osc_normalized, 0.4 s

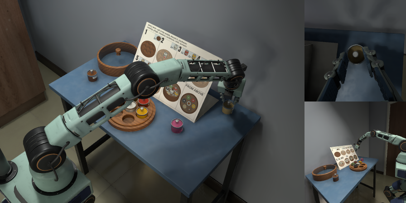R 772 -216 87, 43 15 -89, 33 -94 0, 36. Base. Camera -178 -636 1053, 52 48 -71, 68 -74 0

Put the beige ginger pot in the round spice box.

[0.040, 0.017, -0.085, 0.000, 0.000, 0.000, 0.48, 0.000, 0.000, 0.000]
